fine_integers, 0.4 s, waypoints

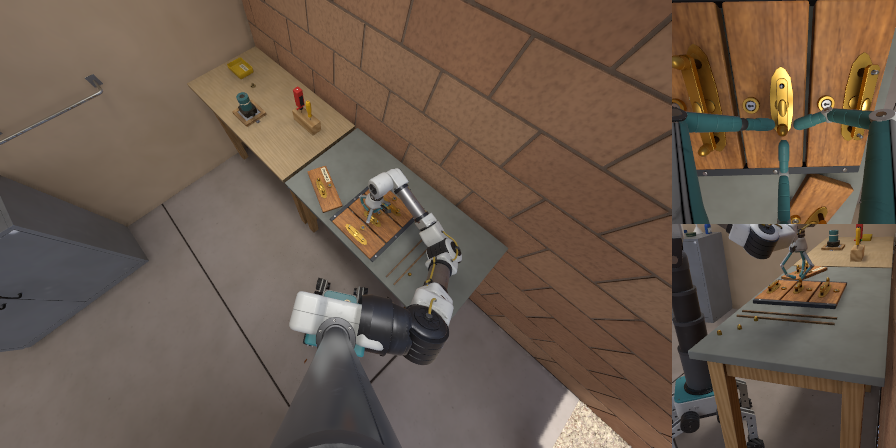R 528 -65 48, -1 1 -100, -41 91 1, 28, tips 0 -20 168, 18 10 168, -18 10 168. Base. Camera 35 6 1125, 35 8 -93, 21 -98 0
52825,-6534,4772,6512,-30631,-122,2797,0,-2019,16764,1793,1039,16776,-1764,991,16757,0,0,0

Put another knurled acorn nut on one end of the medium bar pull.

41937,-16434,6364,14095,-28045,-117,2814,0,-2026,16759,1802,1053,16767,-1792,987,16747,12,1,1
